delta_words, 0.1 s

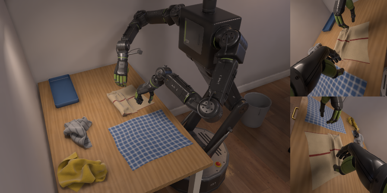R -151 810 1211, -1 100 0, -13 0 -99, 28, tips 15 26 124, 21 69 125, 4 69 125, -13 70 121, -27 71 109. L -27 807 1029, 0 100 0, 96 0 -29, 28, tips 15 -25 124, 21 -68 125, 4 -68 125, -13 -67 122, -28 -72 109. Base. Camera 1672, -2 60 80, 100 4 0

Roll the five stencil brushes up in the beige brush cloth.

R left 10 down 2 near 5 cw 3 close 8t500503500i500496500m500495500r500496500l500495500 L left 22 down 2 away 7 ccw 2 close 8t500496500i500505500m500505500r500506500l500505500 B500500500
